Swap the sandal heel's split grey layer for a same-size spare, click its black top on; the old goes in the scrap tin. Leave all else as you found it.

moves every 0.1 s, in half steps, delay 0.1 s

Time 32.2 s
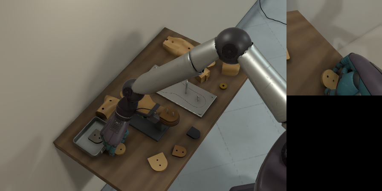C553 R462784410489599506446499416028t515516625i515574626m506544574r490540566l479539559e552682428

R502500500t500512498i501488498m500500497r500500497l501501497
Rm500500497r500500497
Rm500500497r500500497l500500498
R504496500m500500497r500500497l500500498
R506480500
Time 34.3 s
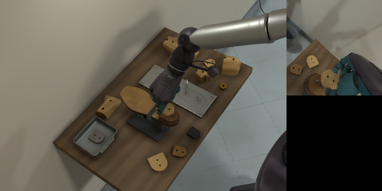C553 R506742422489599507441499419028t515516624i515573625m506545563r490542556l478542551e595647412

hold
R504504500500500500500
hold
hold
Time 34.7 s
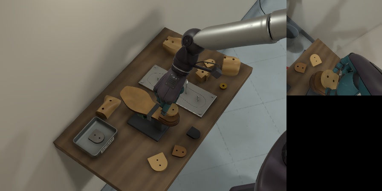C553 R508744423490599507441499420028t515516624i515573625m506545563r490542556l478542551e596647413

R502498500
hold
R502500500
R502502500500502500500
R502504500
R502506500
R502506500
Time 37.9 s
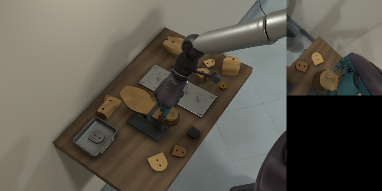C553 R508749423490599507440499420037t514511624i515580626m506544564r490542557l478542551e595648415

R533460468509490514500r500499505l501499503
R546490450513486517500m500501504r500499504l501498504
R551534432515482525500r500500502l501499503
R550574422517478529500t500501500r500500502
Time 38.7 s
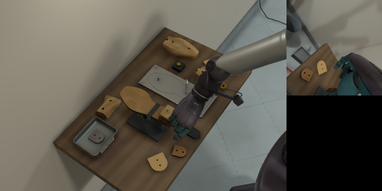C553 R518756408465592516454499411043t515507624i515587626m506544574r490540566l479539559e604644408

R507588488511484522500e515594659
R502576492509486520500e532618665
R498566496507488518500e539632656
R496548498505490516500
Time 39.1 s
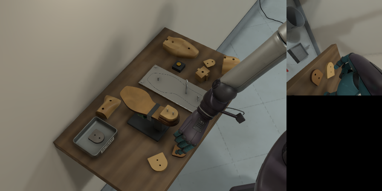C553 R518772405452586518463499407043t515507624i515587626m506544574r490540566l478539559e605658432

hold
hold
R500502498
hold
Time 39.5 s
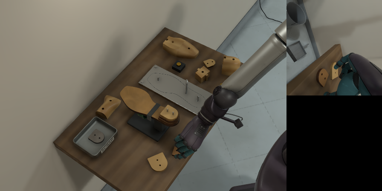C553 R517778405445582518467498406043t515507624i515587626m506544574r490540566l478539559e609671447

hold
R500502498t500501500
R500516498t500505500i500496500
R500530498502500500500
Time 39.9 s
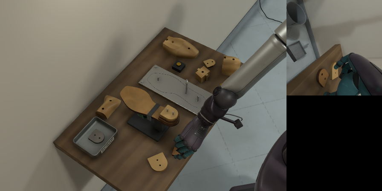C553 R517778405445582518467499405043t515507624i515587626m506544574r490540566l478539559e609672447

R500538498t500505500i500496500
R500534498t500504500i500495500
R502524500i500495500
R502512500t500503500i500495500
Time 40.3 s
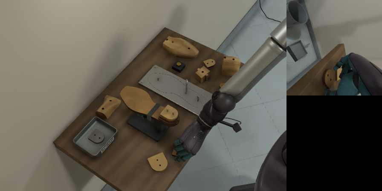C553 R517784405445582518467499405034t515513624i515581626m506544574r490540566l478539559e608678452

Rt500503500i500495500
Rt500504500i500494500
Ri500494500
Rt500504500i500494500
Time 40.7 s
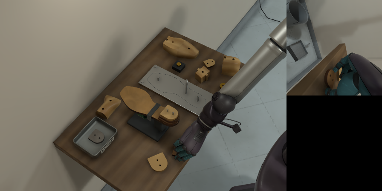C553 R517785405445582518467499405027t514517624i515574626m506544574r490540566l478539559e608681453

Rt500504500i500494500
Rt501500500i500498500
R500500500t501504500i501495499m500500499r500500499
R500502500t501508499i501491498m500500497r500500497l501501498e504510506
Rt501512498i502488497
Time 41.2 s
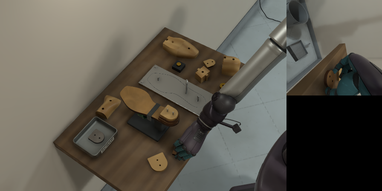C553 R517785405445582518467499405024t515518624i515571626m506544574r490540566l479539559e608681453

Rm500500497r500500497l501500497
Rt501513498i501488498m500500497r500500497l501500498
Rm500500497l500500498
Rm500500497r500500497l500500498
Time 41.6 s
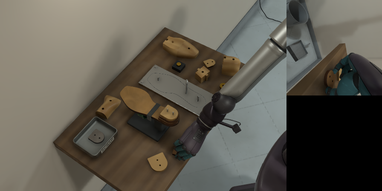C553 R517785405445582518467499405023t514519624i515570625m507544570r490540562l479539556e609682454

Rt502512498i502488497m500500497r500500497l500500498
R502498500
R502484498m500500497r500501497l500501498
R506464498500502500500
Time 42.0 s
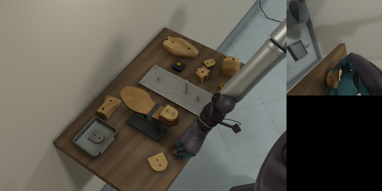C553 R517785405445582518467499405023t515519624i515570625m507544566r490540559l479540554e609682454

R510432496500508500500e534440458
R516406493500512500500t500513498m500501498r500501499l500501498
R520384495500516500500
R518374497500518500500
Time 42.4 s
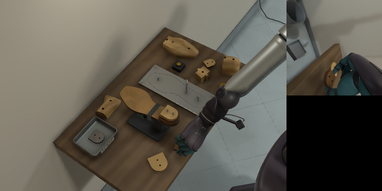C553 R518774405446582521463499407023t515519624i515570625m507544564r490541557l478541552e613674448

R514370503500518500500r499501499l500501499
R505370514500518500500
R491378528500518500500
R476388545500518500500
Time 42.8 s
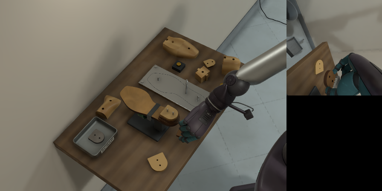C553 R520753406449582526454500411024t515519624i515570625m507545563r490542556l478542551e624656428

R457412564500518500500
R445438577500518502500
R447476570500516502500
R457506556500512502500
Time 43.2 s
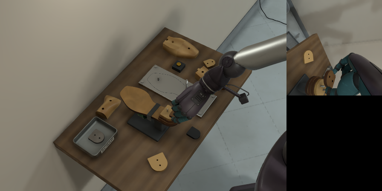C553 R514740416452582531446500416024t515519624i515570625m507545563r490542556l478542551e625648414

R474524535500510500500
R487530519
R496522508
hold
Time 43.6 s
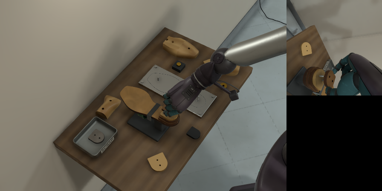C553 R509743422453582533441499419024t515519624i515570625m507545563r490542556l478542551e620650419

R502504500
R502502500500502500500
Re498498494
hold
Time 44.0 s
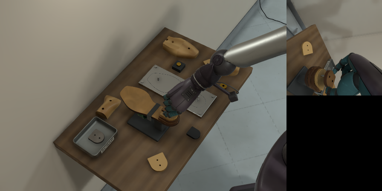C553 R509745422453582534441500419024t515519624i515570625m507545563r490542556l478542551e619650420

hold
hold
hold
R502498500502500502500
R502500498
